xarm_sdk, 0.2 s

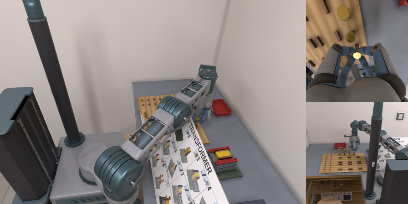R 540 219 87, 0 0 -100, 51 -86 0, 20, tips 0 -19 157, 20 0 157, 0 20 157, -20 0 157. Base. Camera 186 -508 764, 13 79 -60, 99 -15 2
arm.set_servo_cartesian([540.5, 218.7, 87.1, 180.0, 0.2, 30.4])
arm.set_gripper_position(108)
arm.move_thumb(0.0, -18.9, 156.9)
arm.move_index(19.8, 0.0, 156.7)
arm.move_middle(0.0, 20.4, 157.1)
arm.move_ring(-19.6, 0.0, 156.8)
base.move(0.0, 0.0, 0.0)

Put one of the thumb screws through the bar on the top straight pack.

arm.set_servo_cartesian([540.5, 218.8, 92.1, 180.0, 0.2, 30.4])
arm.set_gripper_position(29)
arm.move_thumb(0.0, -13.7, 154.5)
arm.move_index(12.6, 0.0, 153.2)
arm.move_middle(0.0, 12.1, 153.4)
arm.move_ring(-12.4, 0.0, 153.3)
base.move(0.1, 0.0, 0.0)
